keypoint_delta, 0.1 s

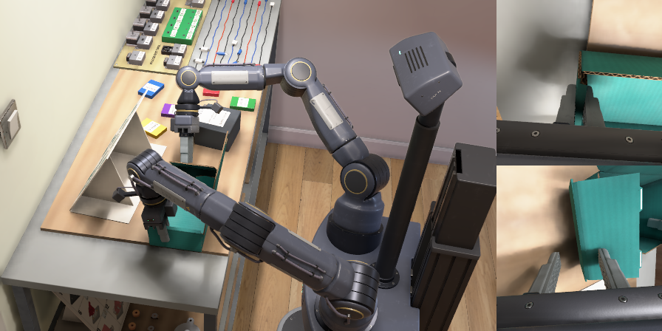R -104 1244 1410, 2 78 -62, -16 -61 -77, 48. L -140 1272 1148, 18 98 -5, 14 2 99, 8. Base. Camera 1330, 4 67 75, 100 -6 0

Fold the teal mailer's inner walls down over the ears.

R496496471497498499505503505 L500501501499499490501499506 B500500500
